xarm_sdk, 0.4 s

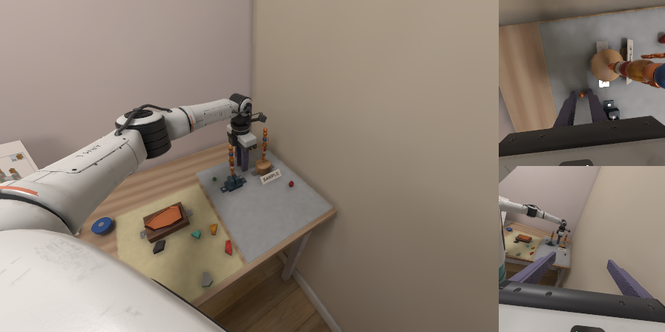R 279 -334 488, 67 66 -34, 74 -62 26, 128. L 620 321 14, 0 0 -100, -47 -88 0, 28. Base. Head 28 43. Camera 144 39 520, 65 34 -68, 46 -89 0
right.set_servo_cartesian([278.6, -334.5, 488.2, 142.5, -64.4, 84.9])
right.set_gripper_position(850)
left.set_servo_cartesian([619.9, 320.7, 14.1, -179.9, -0.1, -28.2])
left.set_gripper_position(186)
base.move(0.0, 0.0, 0.0)
head.move(27.6, 42.6)

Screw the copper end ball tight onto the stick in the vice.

right.set_servo_cartesian([278.7, -334.5, 488.1, 142.5, -64.4, 84.9])
left.set_servo_cartesian([620.5, 320.3, 14.1, -179.9, -0.2, -28.2])
left.set_gripper_position(60)
